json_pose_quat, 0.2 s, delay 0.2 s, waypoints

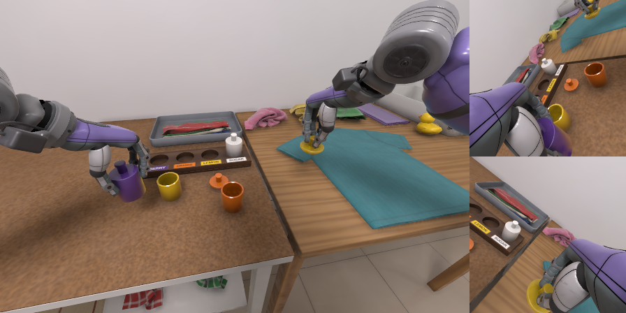R 539 -262 153, 3 0 -100, 100 4 3, 8, tips 16 34 124, 22 57 126, 4 56 125, -12 51 122. L 526 127 117, 1 -1 -100, -75 67 -1, 44, tips 15 -12 124, 21 -70 125, 4 -73 126, -12 -66 122. Base. Head -11 35. Camera 213 -17 367, 80 -16 -58, -20 -98 0
{"right": {"position": [0.539, -0.262, 0.153], "rotation": [0.011, 0.692, 0.722, 0.008], "gripper": 0.008, "thumb": [0.016, 0.034, 0.124], "index": [0.022, 0.057, 0.126], "middle": [0.004, 0.056, 0.125], "ring": [-0.012, 0.051, 0.122]}, "left": {"position": [0.526, 0.127, 0.117], "rotation": [0.001, -0.409, 0.912, -0.007], "gripper": 0.044, "thumb": [0.015, -0.012, 0.124], "index": [0.021, -0.070, 0.125], "middle": [0.004, -0.073, 0.126], "ring": [-0.012, -0.066, 0.122]}, "base": [0.000, 0.000, 0.000], "head": [-0.200, 0.619]}

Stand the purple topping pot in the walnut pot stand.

{"right": {"rotation": [0.010, 0.691, 0.723, 0.009], "gripper": 0.000, "thumb": [0.017, 0.044, 0.121], "index": [0.021, 0.047, 0.122], "middle": [0.004, 0.053, 0.124], "ring": [-0.012, 0.050, 0.122]}, "left": {"position": [0.582, 0.126, 0.123], "rotation": [0.005, -0.445, 0.896, -0.009], "gripper": 0.029, "thumb": [0.015, -0.030, 0.122], "index": [0.020, -0.060, 0.123], "middle": [0.004, -0.068, 0.124], "ring": [-0.013, -0.065, 0.122]}, "head": [-0.196, 0.619]}
